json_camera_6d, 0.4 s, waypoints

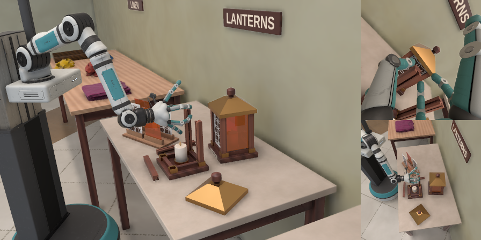R 24 -42 1508, 93 -16 34, 38 32 -87, 52, tips 0 -34 147, 112 -37 129, 20 28 147, -21 28 147, -113 -37 129. Base. Camera 730, -7 -93 -36
{"arm": {"position": [0.024, -0.042, 1.508], "rotation": [-0.024, -0.933, -0.358, 0.378, 0.323, -0.868], "gripper": 0.052, "thumb": [0.000, -0.034, 0.147], "index": [0.112, -0.037, 0.129], "middle": [0.020, 0.028, 0.147], "ring": [-0.021, 0.028, 0.147], "little": [-0.113, -0.037, 0.129]}, "base": [0.000, 0.000, 0.000]}

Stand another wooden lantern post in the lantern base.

{"arm": {"position": [0.036, -0.035, 1.486], "rotation": [-0.025, -0.933, -0.359, 0.379, 0.323, -0.867], "gripper": 0.052, "thumb": [0.000, -0.035, 0.146], "index": [0.113, -0.037, 0.129], "middle": [0.021, 0.027, 0.147], "ring": [-0.021, 0.028, 0.146], "little": [-0.113, -0.037, 0.129]}, "base": [0.000, 0.000, 0.000]}
